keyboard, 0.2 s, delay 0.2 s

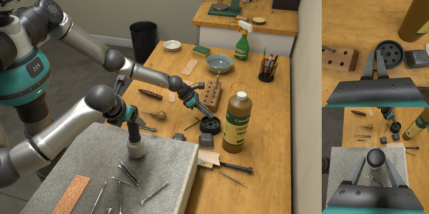R -107 633 686, 22 82 52, 92 1 -40, 60. L 194 885 991, 69 72 -7, -10 0 -100, 7. Camera 929, -2 64 77, 100 3 0

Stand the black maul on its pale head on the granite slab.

R> d1 w1 L> x7
